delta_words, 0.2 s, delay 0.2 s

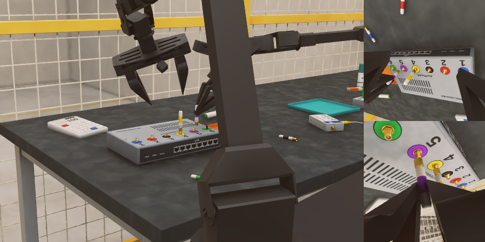R 43 277 1135, -64 76 -12, 18 0 -98, 7. L -31 202 963, 29 90 34, -94 33 -7, 66. Camera 376, 0 26 97, 100 -2 0

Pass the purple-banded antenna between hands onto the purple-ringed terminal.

R left 6 up 1 near 1 tipleft 1 close 7 L right 0 tipaway 0
